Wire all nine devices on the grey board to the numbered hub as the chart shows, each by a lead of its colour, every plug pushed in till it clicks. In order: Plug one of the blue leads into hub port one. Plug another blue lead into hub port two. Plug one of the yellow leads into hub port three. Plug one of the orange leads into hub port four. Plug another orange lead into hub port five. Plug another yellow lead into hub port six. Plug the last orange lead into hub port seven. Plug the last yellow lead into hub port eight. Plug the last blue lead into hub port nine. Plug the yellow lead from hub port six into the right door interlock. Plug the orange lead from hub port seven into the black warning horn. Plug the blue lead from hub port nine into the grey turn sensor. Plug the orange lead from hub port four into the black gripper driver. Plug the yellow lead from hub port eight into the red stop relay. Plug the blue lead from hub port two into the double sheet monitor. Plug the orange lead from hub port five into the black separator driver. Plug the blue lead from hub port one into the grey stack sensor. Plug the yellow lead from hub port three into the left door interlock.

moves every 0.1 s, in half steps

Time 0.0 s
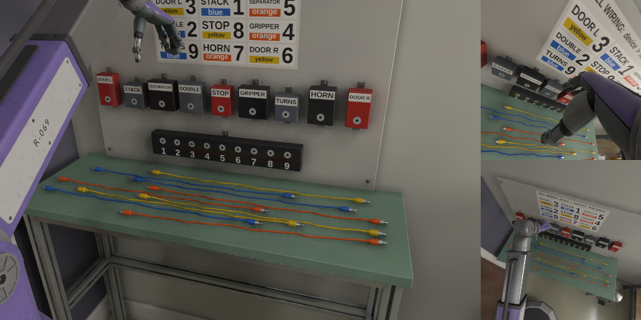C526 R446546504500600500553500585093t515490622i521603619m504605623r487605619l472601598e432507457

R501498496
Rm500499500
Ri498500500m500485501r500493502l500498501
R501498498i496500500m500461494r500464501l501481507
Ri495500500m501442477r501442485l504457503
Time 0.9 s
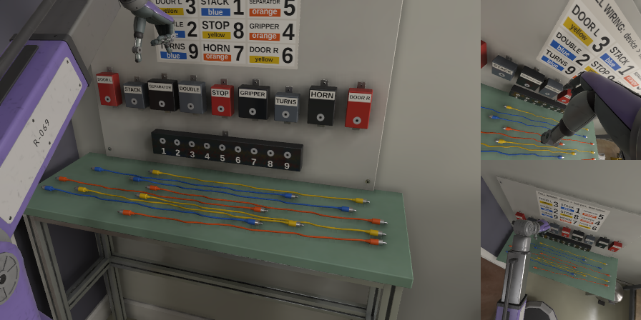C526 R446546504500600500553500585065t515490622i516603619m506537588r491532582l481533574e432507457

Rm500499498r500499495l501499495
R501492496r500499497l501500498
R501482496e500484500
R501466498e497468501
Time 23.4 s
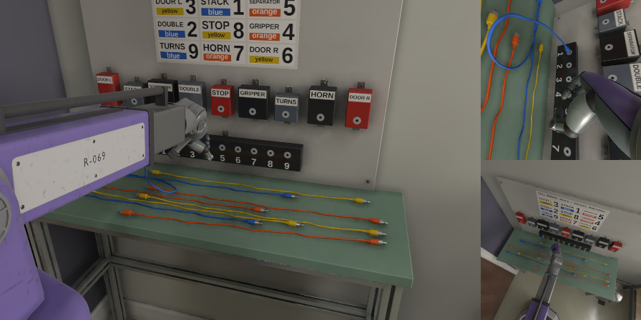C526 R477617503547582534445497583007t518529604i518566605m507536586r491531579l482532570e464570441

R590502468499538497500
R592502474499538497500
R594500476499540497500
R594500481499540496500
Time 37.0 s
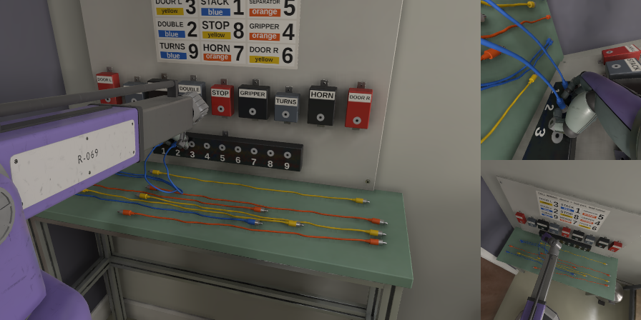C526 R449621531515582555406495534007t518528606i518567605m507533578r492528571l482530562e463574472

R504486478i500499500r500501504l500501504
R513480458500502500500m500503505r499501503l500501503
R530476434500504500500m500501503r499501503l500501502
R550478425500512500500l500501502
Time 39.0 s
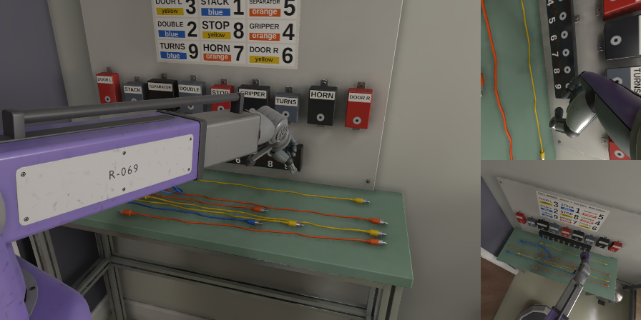C526 R536618485556582514478498597006t518530604i518566605m507536586r491531578l482532570e503571431

R613502481497538497500
R612506483499538496500
R614510485499538496500
R610520488499538497500
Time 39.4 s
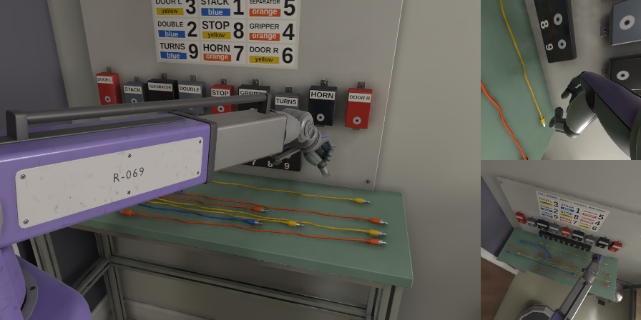C526 R559620481559581498504500600006t518530604i518566605m507536586r491531578l482532570e517572435

R608532494499538497500
R598544499499534496500
R574552507499524496500
R548552513499516497500
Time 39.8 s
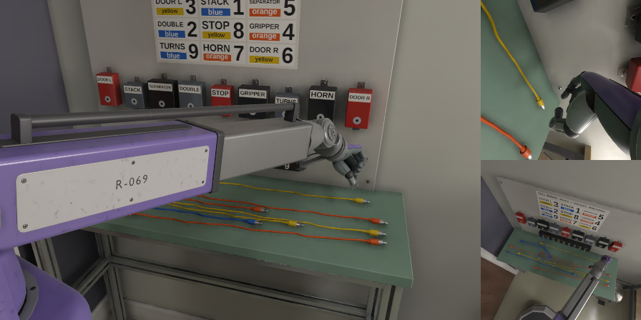C526 R579628480558580484526500596006t518530604i518566605m507536586r491531578l482532570e530580442

R527544514
R511532510
R504514506
hold
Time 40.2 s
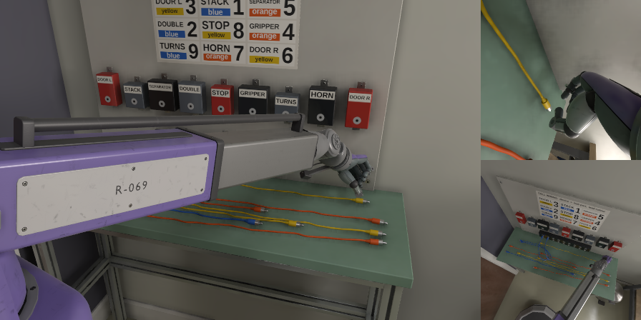C526 R583635483557580482530501595006t518530604i518566605m507536586r491531578l482532570e533587446

hold
R499498497
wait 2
R499512497
R498526495502498501500
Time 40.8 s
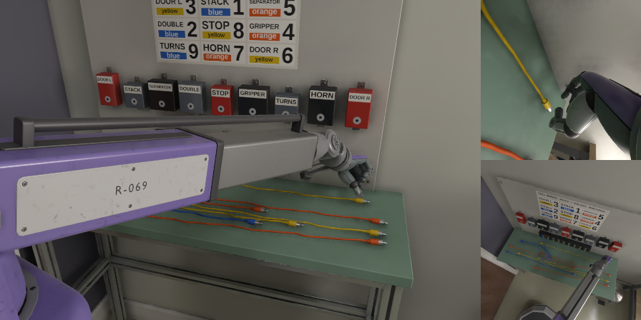C526 R583636483557580482530500595006t518530604i518566605m507536586r491531578l482532570e533588446

R498534493
R498532493
R498528495
R499520497
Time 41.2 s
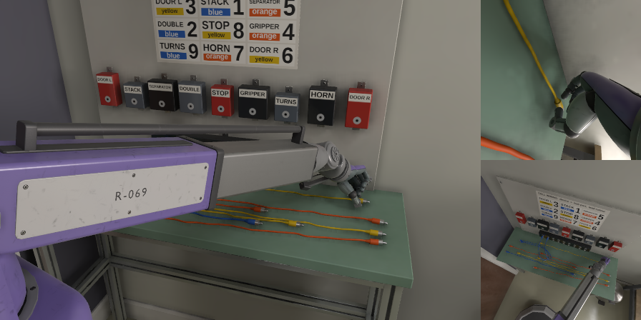C526 R582643482557580483529500596006t518530604i518566605m507536586r491531578l482532570e533594444

R499512497
hold
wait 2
Rt500503500i501497500
Rt500505500i501496500
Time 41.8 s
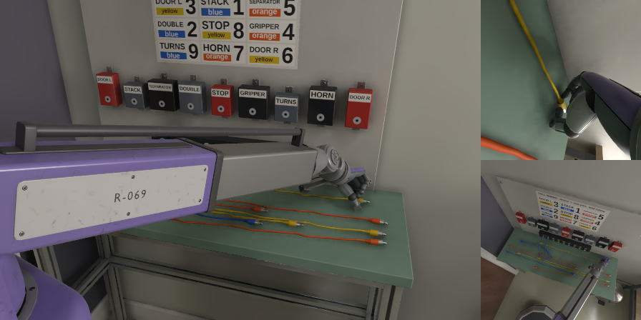C526 R582644482557580483529499596006t518530604i518566605m507536586r491531578l482532570e533595444

hold
Ri501496499
Ri501495499
Rt500501500
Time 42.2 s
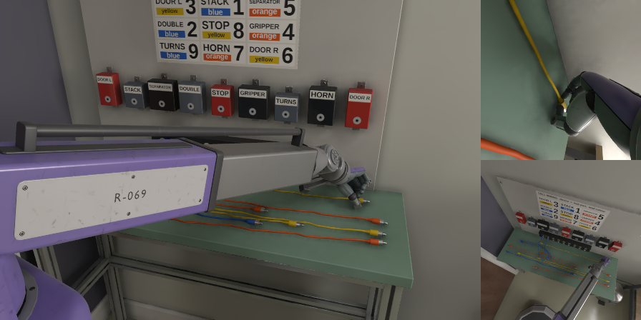C526 R582644482557580483529499596000t518535604i518564604m507536586r491531578l482532570e533595444

Rt500502501
Ri501496500
Rt500503500
Rt500499499i500499500
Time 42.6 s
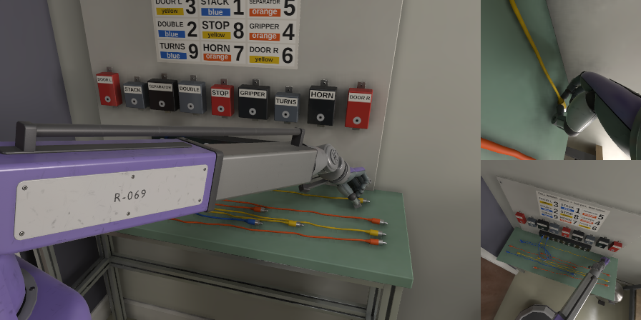C526 R582644482557580483529499596000t517536604i518563605m507536586r491531578l482532570e533595445

Rt501503497i501495497m500499497r500499497l501500498
Rt501507495i502491495m500498496r501499496l502499496
Rt501509495i502490495m500498496
Rm500498496r500499496l502500496
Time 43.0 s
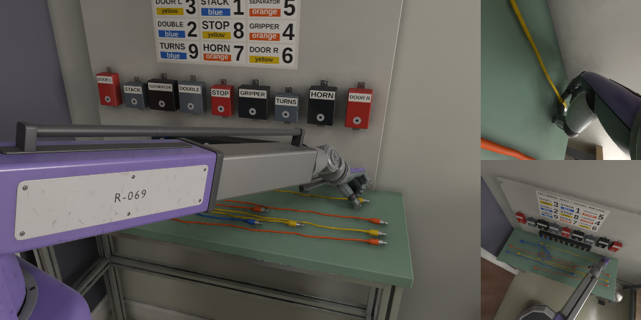C526 R582644482557580483529499596000t518537603i519561603m507534583r492530575l483531567e533595445

Rm500498496r500499496l501499496
Rt501509496m500499496r500499496
Ri502491497m500499496r500499496l501499496
R497500497m500499496r500499496l501500496
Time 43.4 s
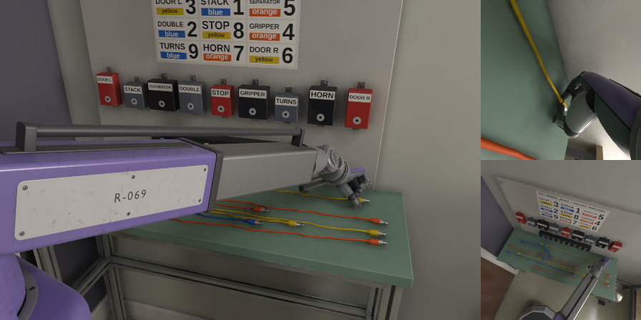C526 R582644482557580483529499596000t517537603i519561603m507533578r492529571l483530562e533595445

R485492501m500499496r500499496
R464486504t502509495i501490495m500499496r500499496l500500498
R433484508t502508496i501492496m500500496r500499496l500500498
R405490511t501505497i500495497r500500496
